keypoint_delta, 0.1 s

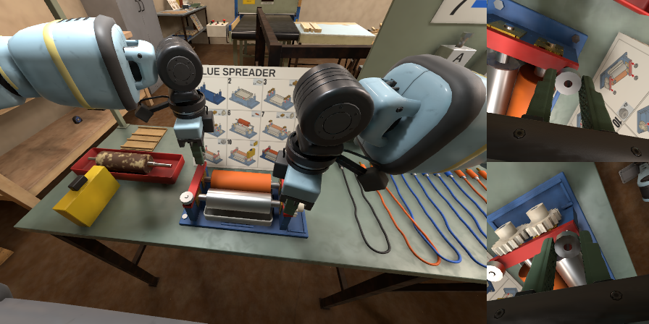R 96 305 187, 0 100 1, -35 1 -94, 27. L -110 305 322, -1 100 0, -8 0 100, 26. Base. Head 6 46. Camera 428, 0 72 70, 100 0 0

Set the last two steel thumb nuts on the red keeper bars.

R500505500491501475510500525 L500505500502499474498499526
